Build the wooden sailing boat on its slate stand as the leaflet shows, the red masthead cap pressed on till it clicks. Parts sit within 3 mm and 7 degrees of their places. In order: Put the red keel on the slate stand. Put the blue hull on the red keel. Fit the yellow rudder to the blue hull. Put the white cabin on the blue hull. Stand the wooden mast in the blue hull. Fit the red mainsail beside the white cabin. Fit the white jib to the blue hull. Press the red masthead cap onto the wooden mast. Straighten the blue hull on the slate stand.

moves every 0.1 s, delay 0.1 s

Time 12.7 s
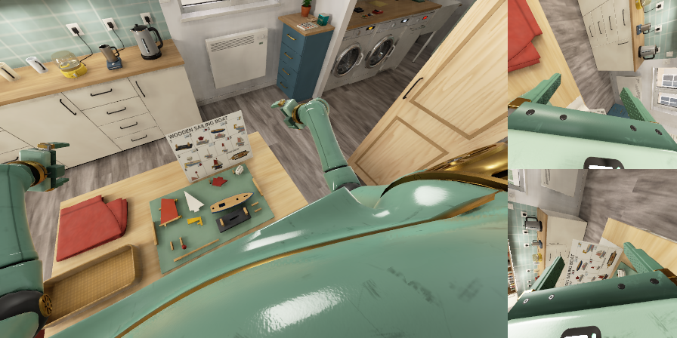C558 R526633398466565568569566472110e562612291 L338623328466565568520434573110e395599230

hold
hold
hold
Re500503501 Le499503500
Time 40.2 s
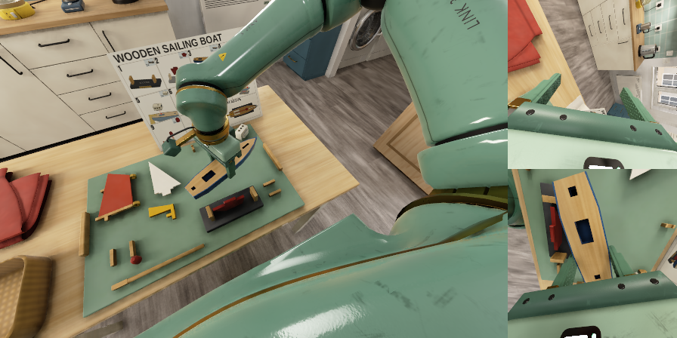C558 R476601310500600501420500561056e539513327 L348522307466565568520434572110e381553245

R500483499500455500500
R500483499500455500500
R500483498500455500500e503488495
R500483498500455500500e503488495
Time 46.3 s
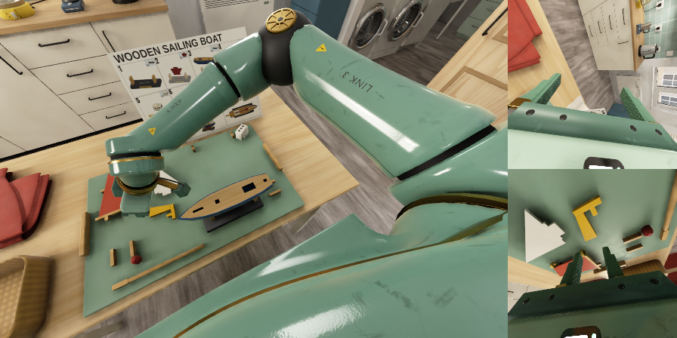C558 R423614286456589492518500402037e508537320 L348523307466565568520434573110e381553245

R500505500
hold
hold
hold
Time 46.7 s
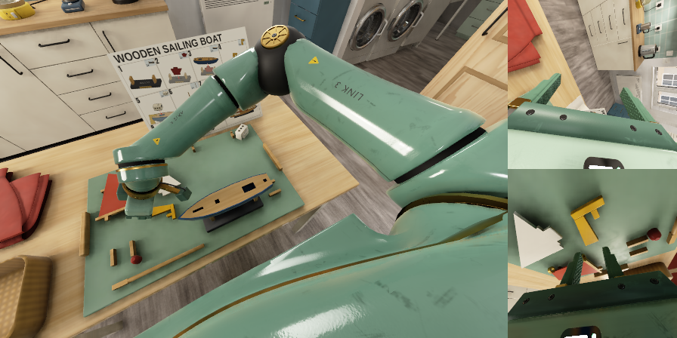C558 R422617286454589492518501402037e507540319 L348522307466565568520434572110e381553245

hold
R500504498500500501500
R500509497
R500512498
R500511499
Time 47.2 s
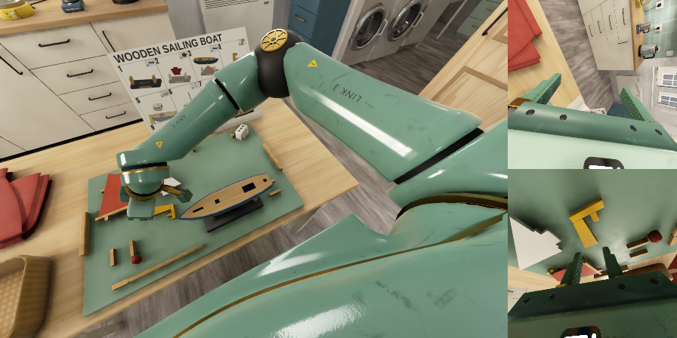C558 R422619285454588492518501402037e507541319 L348523307466565568520434572110e381553245

R500508499
R500506499
hold
hold
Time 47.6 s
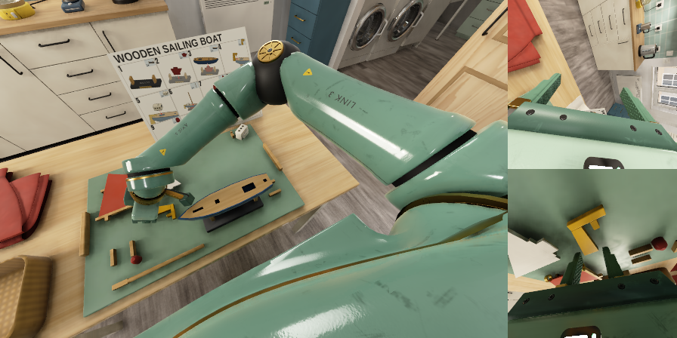C558 R422623285454588492518501402037e507544319 L348523307466565568520434573110e381553245

R501499500
R501499500500500501462
hold
R500500500500500500500
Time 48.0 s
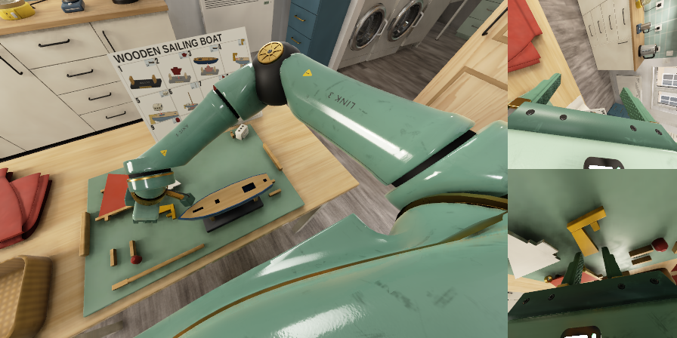C558 R422624285453588492518501402035e507544319 L348523307466565568520434572110e381553245

hold
R500497500
R500492500
R500486500
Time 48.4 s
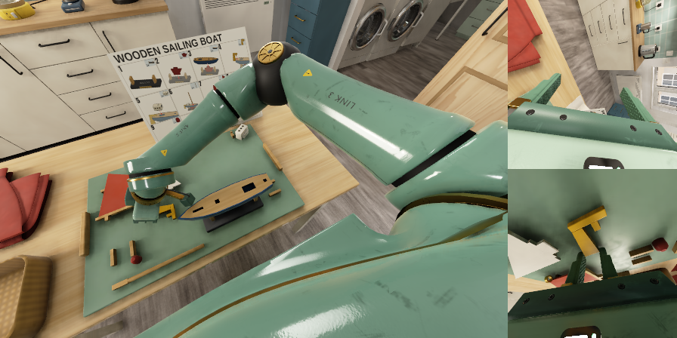C558 R422623285453588492518501402026e507544319 L348523307466565568520434572110e381553245

R501480499e501484501
R501482499
hold
R500498499
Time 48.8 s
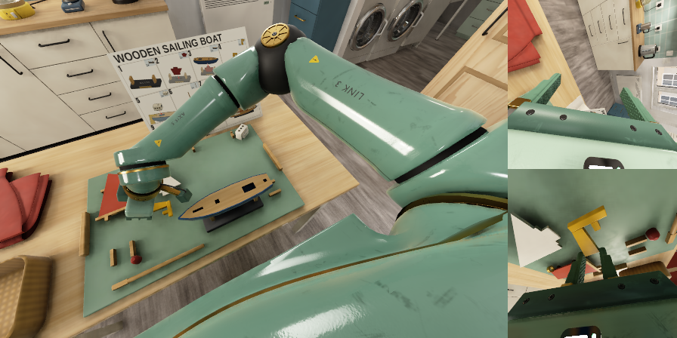C558 R422617285453588492518501402026e508539319 L348522307466565568520434572110e381553245

hold
hold
R504486501498502499500
R509474503494504497500 L503499499499501501460
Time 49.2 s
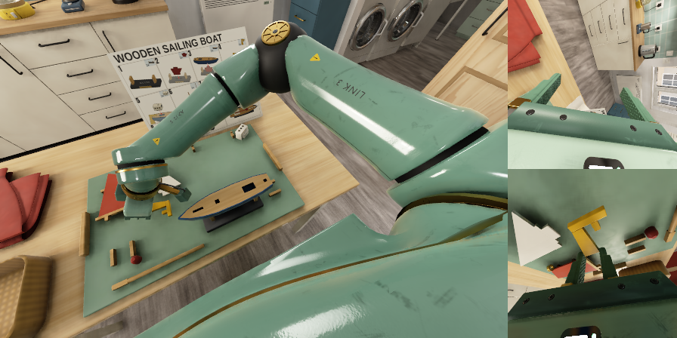C558 R422616285453588492518500402026e508539319 L348522307466565568520434572110e381553245

R518469505485510492500 L515497500495506504460e493492491
R525469507477516488500 L530496500491513507460e486484481
R531472508473520484500 L546501500487521510460e481478473
R534477509473520482500 L559508500484528511465e483475473
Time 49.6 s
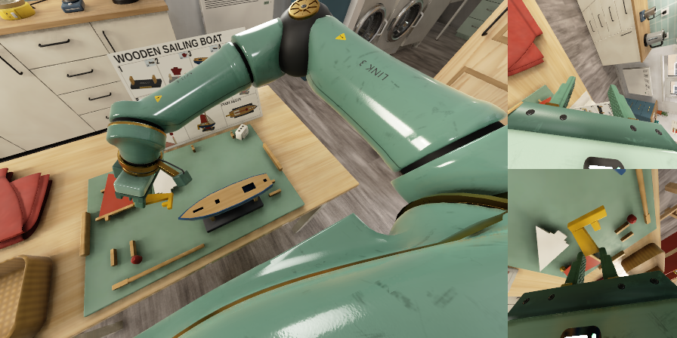C558 R430603288462590478498476403026e515534324 L357522308470569566534443575046e378550242

R535480510474520480500 L564514499483531511500e488475479
R536482511476519477500 L566516499484533511500e495477490
R537484511478519475500 L565517499486534510500e501485502
R537485512479519474500 L565517500487535510500e504486507
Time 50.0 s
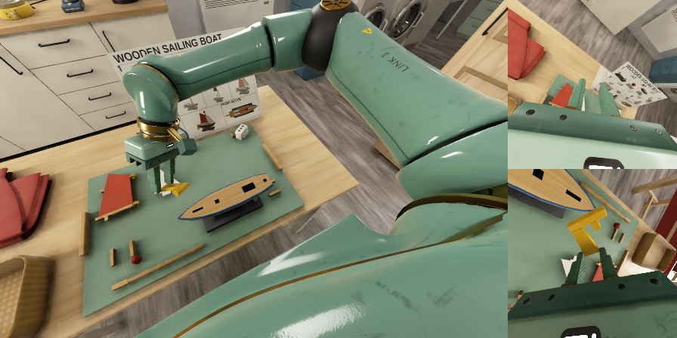C558 R445595293480587455460450423026e526534329 L384528308485580559573469561026e373540233

R538487513481518473500 L565518500489535509500
R539488513482516471500 L565518499490536508500
R539489513484515469500 L564518499491537507500e513498523
R539490514485515468500 L564519500493537506500
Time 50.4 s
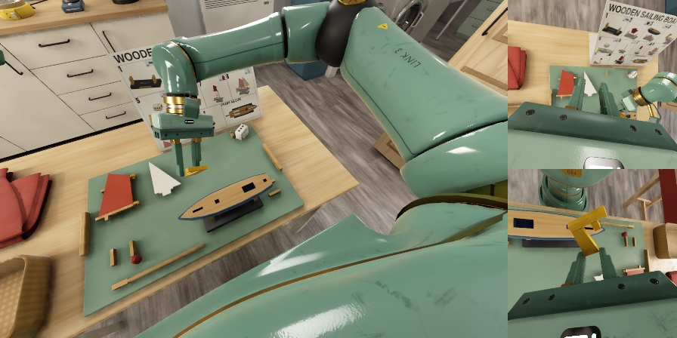C558 R461589298499576435424457451026e533533331 L411536309501587549597488519026e376536239

R540491514487514467500 L564519499495537505500
R540492514488512466500 L564520499496538504500e521509529
R540494515490510465500 L564520499497538503500e524514530
R540497516492508466500 L562520500499537502500e531521533
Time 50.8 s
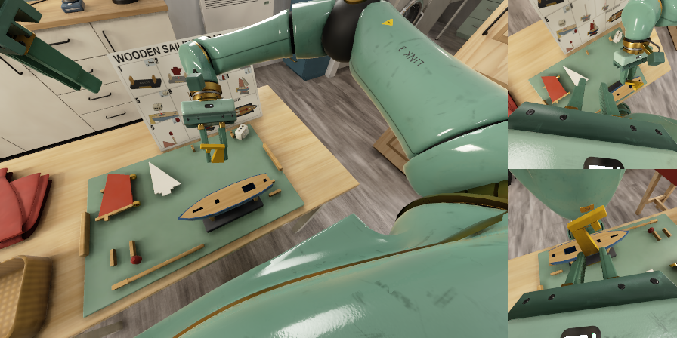C558 R478586305517559421404493474026e536532331 L438544309518592536594495465026e384538251

R537503515494505474500 L562521500500537500500e536528532
R531508513497503484500 L562522499501538499500
R520510508499501492500 L561524499503538498500e539530524
R509508503 L558524500505536497500e541532520
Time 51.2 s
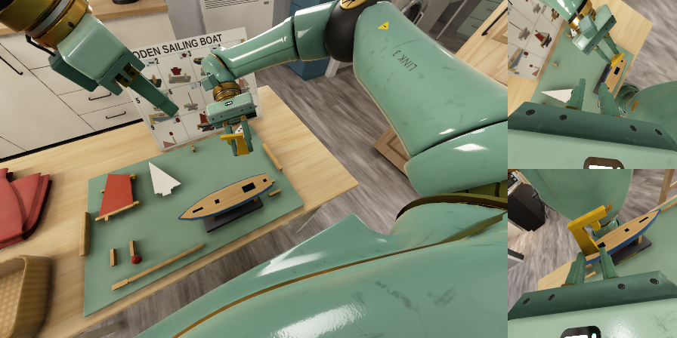C558 R492588311528546416405523481026e537532332 L464554309534592521561496421026e398549264

R503504500 L547522499505530496500e539533514
L535519499504523496500e533530508
L521514500503514497500
L511508500502507499500
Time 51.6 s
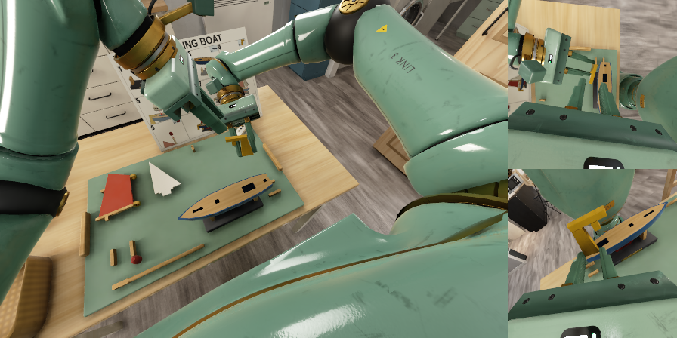C558 R493589312529546416405524480026e538533332 L482563310545589510524499403026e414562271

L504503500
hold
hold
hold
L503504500501501499500
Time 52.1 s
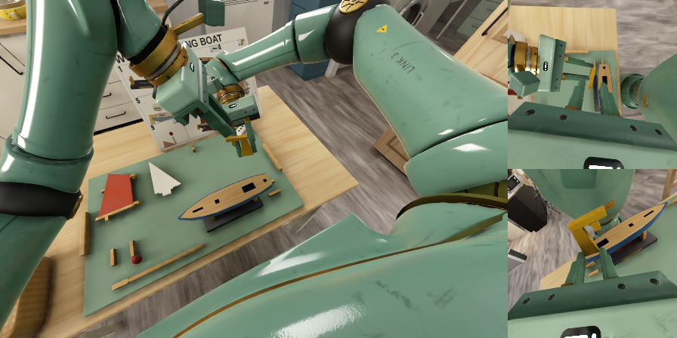C558 R493589312529546416405524480026e538533332 L484565310546589510520500402026e417564271

L506509501
L509514501
L510517502
L509516501
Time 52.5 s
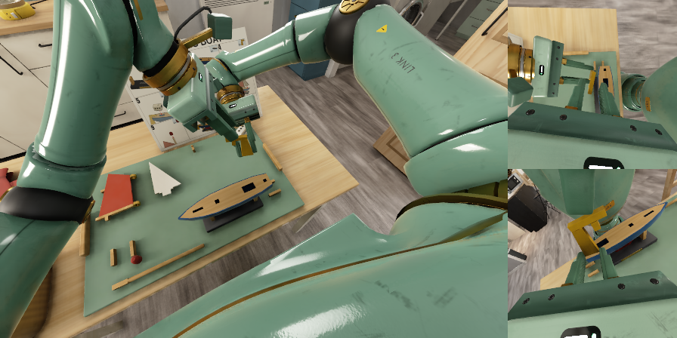C558 R493589312529546416405524480026e538533332 L487569310546588510519501402026e420568271

L506510500e509513498
L503505500501500499500e506509499
Le502504499
hold
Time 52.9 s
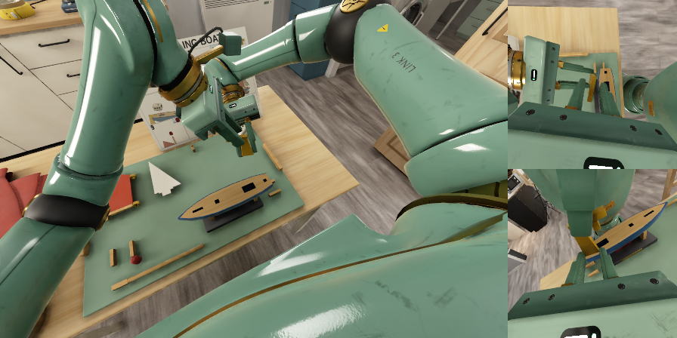C558 R493589312529546416405524480026e538533332 L489573311547588510519501402026e423573270

hold
L501500499500500500474
hold
hold
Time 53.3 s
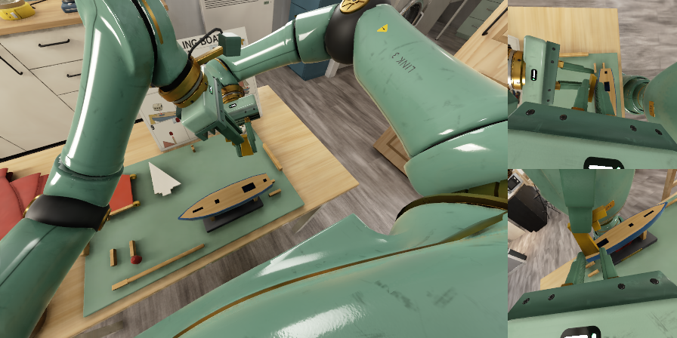C558 R493589312529546416405524480026e538533332 L489573311547588510519501402007e423574269

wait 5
L501499499
hold
hold
R500500500500500500515
hold
hold
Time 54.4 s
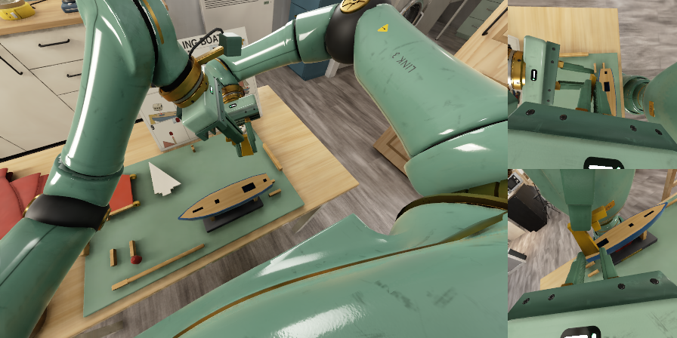C558 R493589312529546416405524480026e538533332 L489573311547588510520501402007e423573270

hold
R499498502
R497495507
R495491513
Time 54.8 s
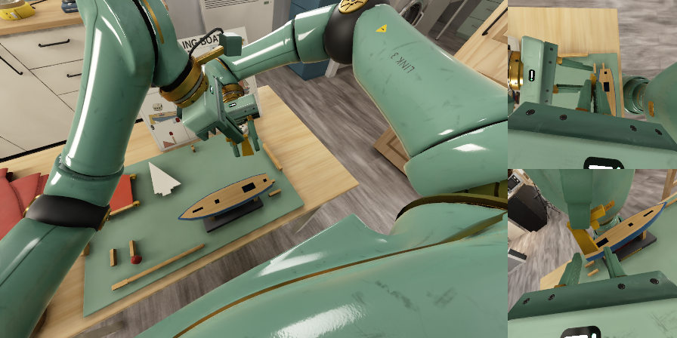C558 R493589313529546416405524480041e537533332 L489573311547588510519501402007e423574270

R494489518
R495492515
R498496507 L500499499
hold
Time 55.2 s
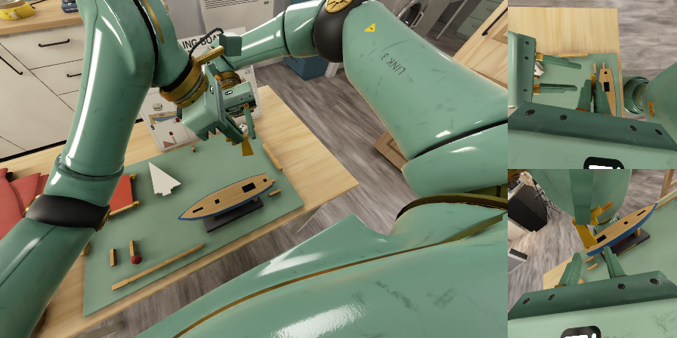C558 R490585319529546416405524480041e532532330 L489573311547588510519501402007e424573270

hold
hold
R508493500505500501500 L501487499
R518486501511500503500 L504473498
R532485502517500506500 L514462494500497501500e502465513
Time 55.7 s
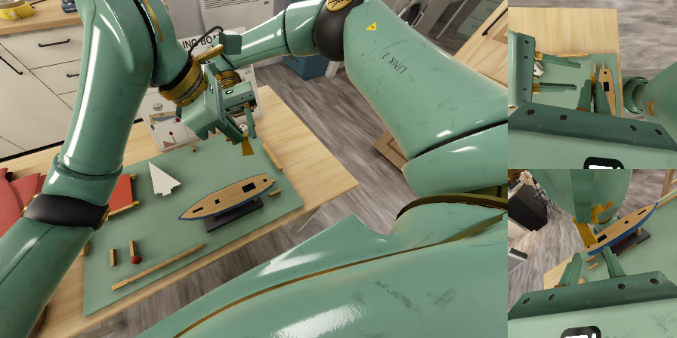C558 R492585319529548417405524480041e534530330 L489571311547588510519501402007e423572270

R543489503520500507500 L524462489500493501500e509465514
R549492504522500508500 L532488486500491500500e515487508
R551495505523500508500 L534519485499491500500e519515501
R550497505523500508500 L527540488499490499500e518535493
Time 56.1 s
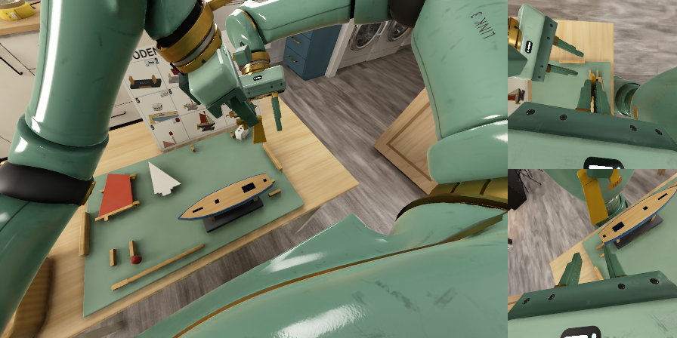C558 R508580321523572435403519487041e560518330 L498560307545588514528502404007e426560275

R548498505522500507500 L518549492500490499500e514544486
R541498504519500506500e557505476 L511554495500491500500e511549479
R533499503515499504500e544511480 L507554496500492500500e510548476
R521500503509499502500 L503546498e508540476
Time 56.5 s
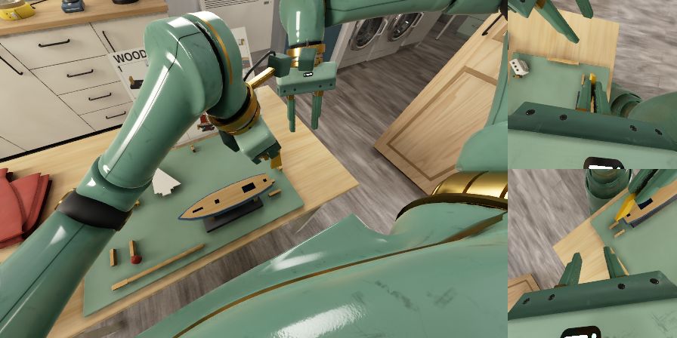C558 R528579323512591461401510492041e589517321 L507580304543588520541500409007e433577270

R511500502505500501500 L501536499e506531479
L500523499
R502500500 L500512499
hold
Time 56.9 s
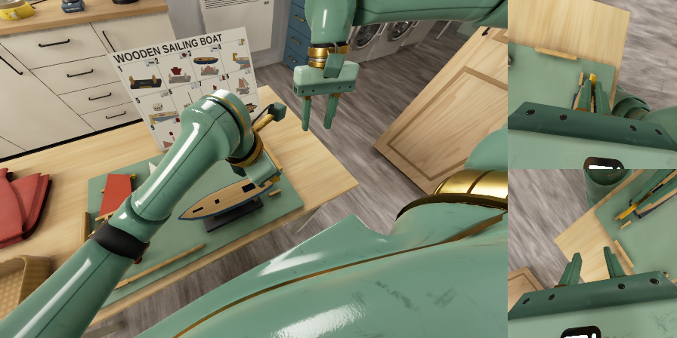C558 R534579324510595469401508493041e597519317 L508596303543588522545500410007e436591261

hold
hold
L498502500501499500500
L496505501
